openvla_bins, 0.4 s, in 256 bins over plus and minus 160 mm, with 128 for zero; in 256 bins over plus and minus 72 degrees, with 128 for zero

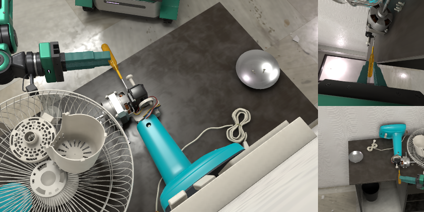R -145 -129 976, 97 -11 21, -15 42 90, 17. Camera 901, 0 -35 -94

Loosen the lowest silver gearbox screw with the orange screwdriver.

128 129 128 128 128 128 16
